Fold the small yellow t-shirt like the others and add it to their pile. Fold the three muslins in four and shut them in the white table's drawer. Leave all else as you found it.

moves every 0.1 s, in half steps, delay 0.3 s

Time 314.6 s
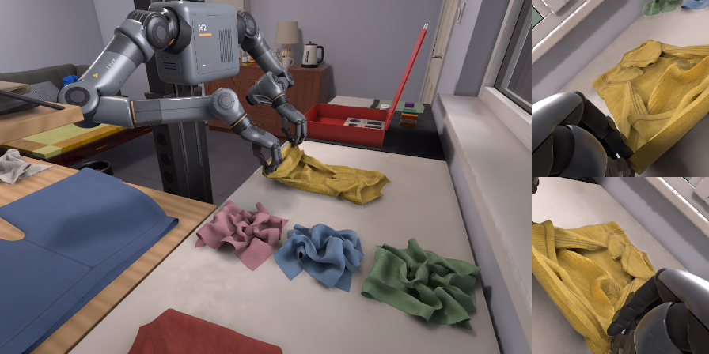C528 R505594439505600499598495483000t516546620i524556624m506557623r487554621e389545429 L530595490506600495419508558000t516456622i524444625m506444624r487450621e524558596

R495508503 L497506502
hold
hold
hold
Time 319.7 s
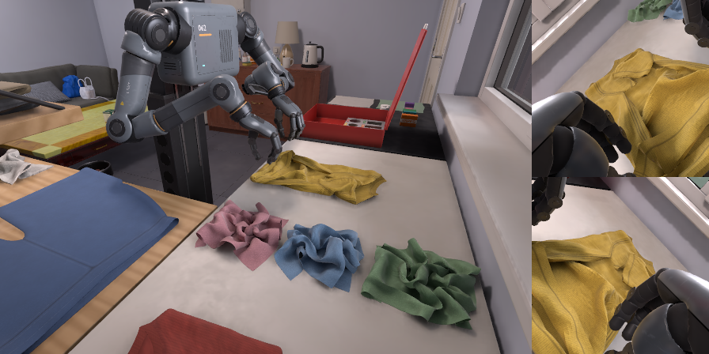C528 R507585441498600500600502490020t517529623i525566625m506565625r486566621e405571457 L528585486501600500424501565014t517466622i525437624m506434624r486435621e527558589

R535494495t500496501i500501501m500499500 L525492480t501489496i499507498m500505498
Lt500499500i500499500m500501500
L498500501t501492497i500503499m500502499
R498498501 Lt499508502i500496501m500499501
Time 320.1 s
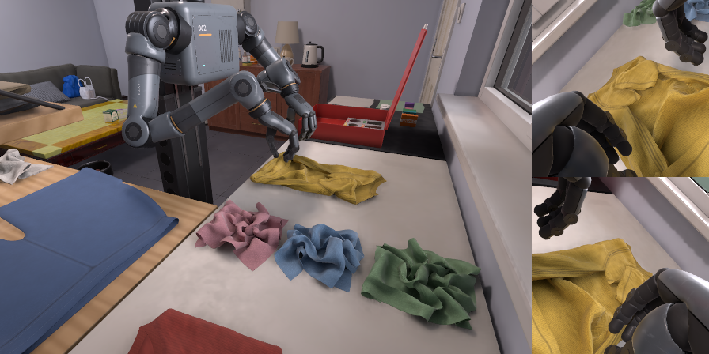C528 R519583440496600500600504494010t517535622i525562624m506563624r486563621e417571452 L536583479498600502427497569015t517468623i525437624m506436624r486437621e532555583

Lt499507502i500498501
hold
hold
R500500500 L500502500
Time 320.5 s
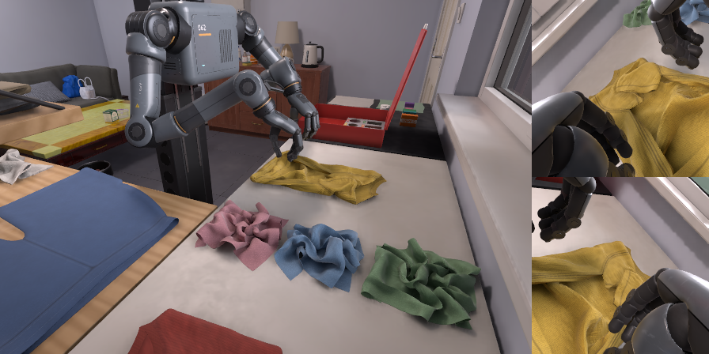C528 R519583440497600500600503494015t517531623i525563625m506563624r486563621e417571452 L536583479498600502427497569009t517464622i525439624m506438624r486437621e532555583

hold
hold
hold
R503500501500494500500t500498500i500501500m500502500r500502500 L519500489500514500500t500501500i500499500m500499500r500499500
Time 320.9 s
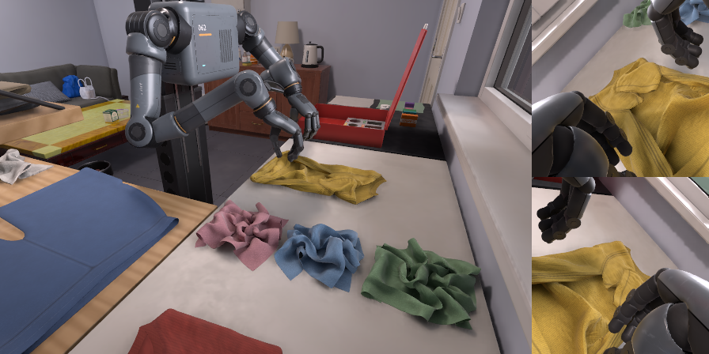C528 R520583440497600500600503494015t517531623i525563625m506563624r486563621e417571452 L537583479498600502427497568016t517469623i525437624m506437624r486437621e532555583

R508500502500486500500t500497500i500502500m500503500r500503500 L536500478500528500500t500502500i500498500m500498500r500498500
R510502501499482498500t500497500i500503500m500503500 L546498475500532500500
R510502501501484497500t500497500m500502500r500502500 L546500475497532499500t500502500i500498500m500498500r500498500
R508500502502484499500t500497500i500503500m500503500r500502500 L545500473497532499500
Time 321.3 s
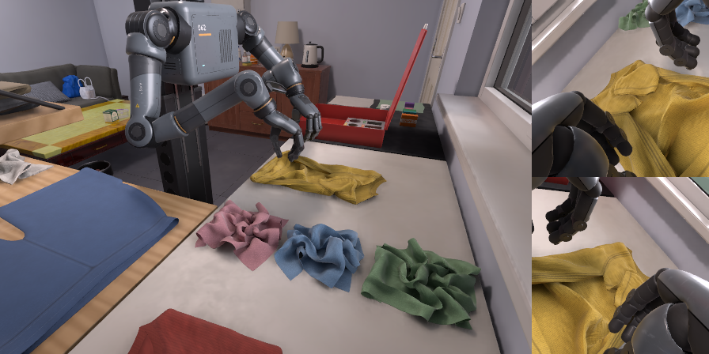C528 R520583440497600500600503499018t517530623i525564625m506564624r486565621e418570451 L540583477498600502435497576017t516470623i525436624m506436624r486436621e534553583

R508498502500482500500t500497500r500503500 L543498474499532498500t500502500i500498500m500498500r500498500
R510500501499484498500t500497500i500503500m500503500r500503500 L544498476499530498500
R510500501501484497500r500503500 L546500475497530499500t500502500i500498500m500498500r500498500
R508500502502484499500t500497500i500503500m500503500r500503500 L544500476498532501500
